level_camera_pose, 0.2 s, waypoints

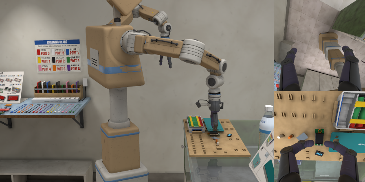R 350 537 1535, 0 100 0, 8 0 100, 25, tips 0 -21 130, 0 20 130. L 175 313 2188, 0 100 0, 35 0 -94, 126, tips 0 75 146, 0 -74 147. Base. Camera 580, -1 22 98, 100 3 0
R588634634500600500508500600025t500500500i500500500 L544578797500600500535500406126t500500500i500500500 B500500500

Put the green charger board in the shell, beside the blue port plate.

R587635634500600500508500600025t500501501
